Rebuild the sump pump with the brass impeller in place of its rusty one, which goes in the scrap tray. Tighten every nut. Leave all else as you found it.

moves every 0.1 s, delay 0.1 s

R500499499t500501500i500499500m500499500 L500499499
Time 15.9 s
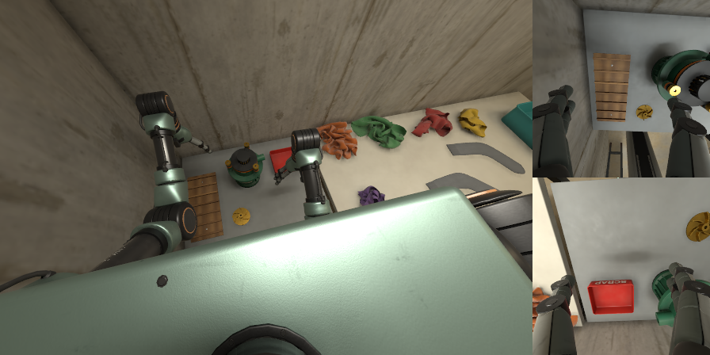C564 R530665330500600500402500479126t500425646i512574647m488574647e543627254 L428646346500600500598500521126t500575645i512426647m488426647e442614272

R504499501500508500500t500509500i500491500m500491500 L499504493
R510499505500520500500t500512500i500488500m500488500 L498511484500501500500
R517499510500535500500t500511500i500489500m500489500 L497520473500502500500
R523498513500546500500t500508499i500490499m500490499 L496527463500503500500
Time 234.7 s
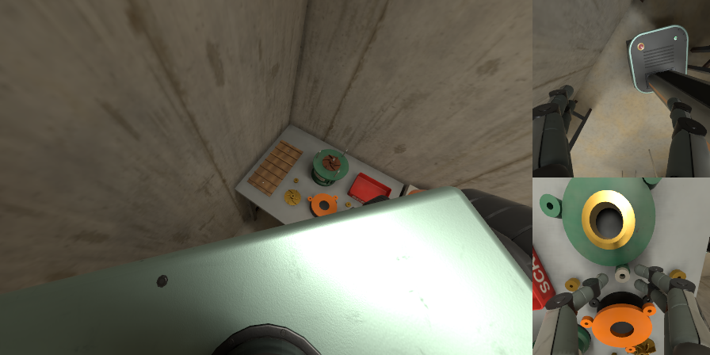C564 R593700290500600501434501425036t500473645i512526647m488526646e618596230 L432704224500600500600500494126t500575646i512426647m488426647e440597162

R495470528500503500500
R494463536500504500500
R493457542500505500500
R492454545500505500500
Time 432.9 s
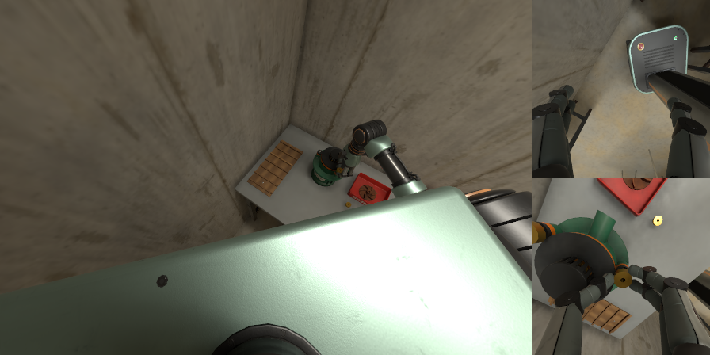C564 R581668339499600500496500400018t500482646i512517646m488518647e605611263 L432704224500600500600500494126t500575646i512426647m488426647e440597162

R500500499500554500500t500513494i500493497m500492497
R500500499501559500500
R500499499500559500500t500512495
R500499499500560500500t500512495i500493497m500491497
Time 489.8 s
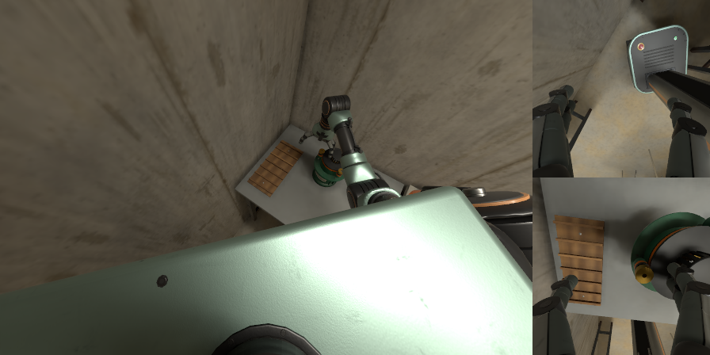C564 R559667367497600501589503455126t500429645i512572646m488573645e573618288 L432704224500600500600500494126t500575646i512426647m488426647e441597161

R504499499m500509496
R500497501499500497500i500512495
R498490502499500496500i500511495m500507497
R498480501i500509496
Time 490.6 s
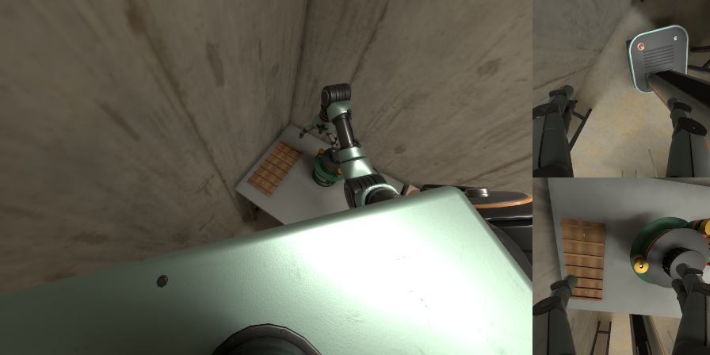C564 R558656368500600500589500455126t500429645i512580643m488578643e571616292 L432704224500600500600500494126t500575646i512426647m488426647e440597162

R510495473i500491504
R514500460m500495502
R518501449
R517500440i500498501
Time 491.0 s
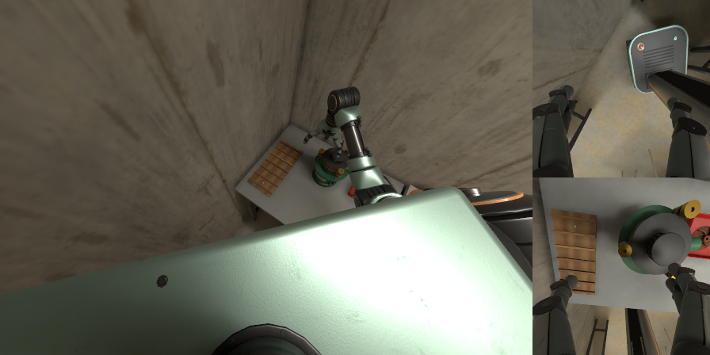C564 R562655356501600500589499455125t500429645i512571646m488571646e577619284 L432704224500600500600500494126t500575646i512426647m488426647e441597161

R512495437
R504489436
R498483440
R497482446
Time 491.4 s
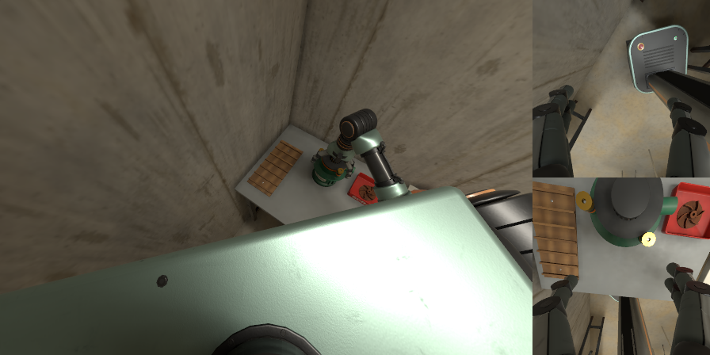C564 R565651328501600500590499455124t500429645i512570647m488570646e599616261 L432704224500600500600500494126t500575646i512426647m488426647e440597162

R498483454
R499487466
R499492479
R500496491
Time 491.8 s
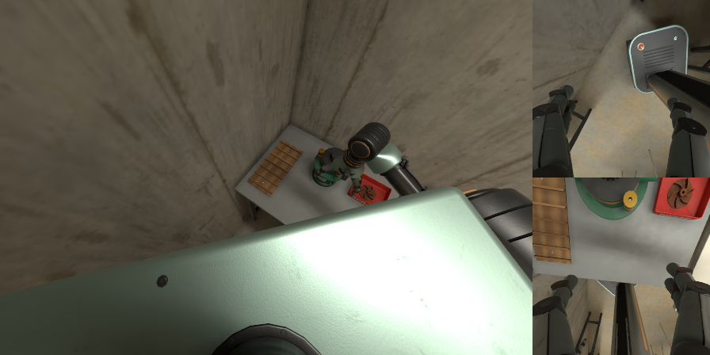C564 R564646313501600500590499456124t500429645i512570647m488570646e612607254 L432704224500600500600500494126t500575646i512426647m488426647e440597162

hold
R499499501
hold
hold
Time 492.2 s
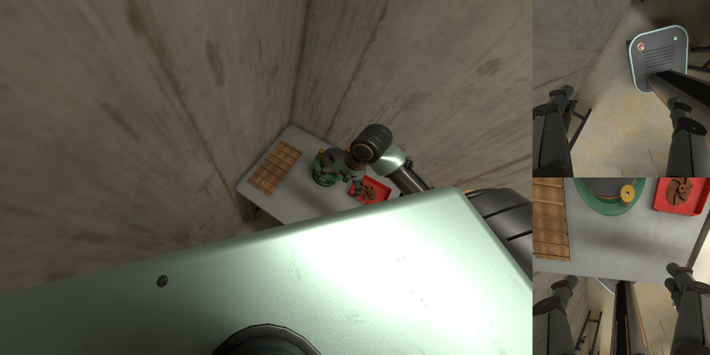C564 R564645312501600499589499455124t500429645i512570647m488570646e613605254 L432704224500600500600500494126t500575646i512426647m488426647e440597162

R500500500
hold
hold
hold
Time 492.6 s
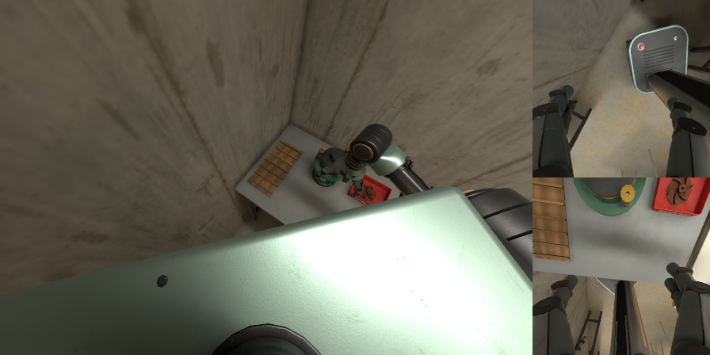C564 R564645312501600499589499455124t500429645i512570647m488570646e613605254 L432704224500600500600500494126t500575646i512426647m488426647e440597162

hold
hold
hold
hold
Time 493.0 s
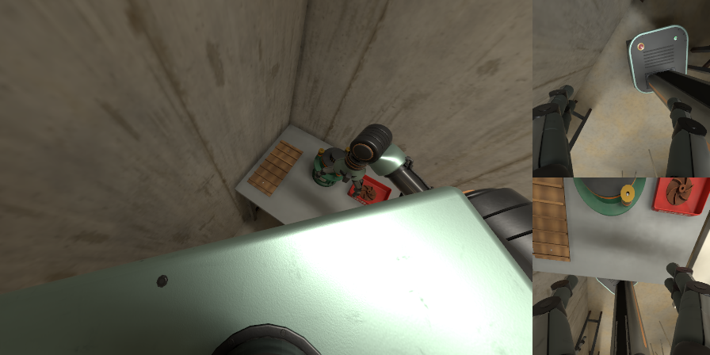C564 R564646312501600499589499455124t500429645i512570647m488570646e613605254 L432704224500600500600500494126t500575646i512426647m488426647e440597162

done
